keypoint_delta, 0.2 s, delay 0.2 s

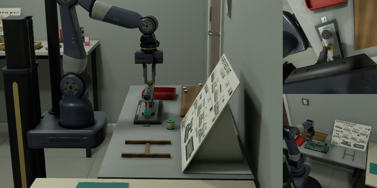R 24 452 1846, 0 100 0, 100 0 -7, 20. Base. Camera 570, -1 27 96, 100 2 0

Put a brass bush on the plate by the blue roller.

R500511500519501499481501501 B500500500
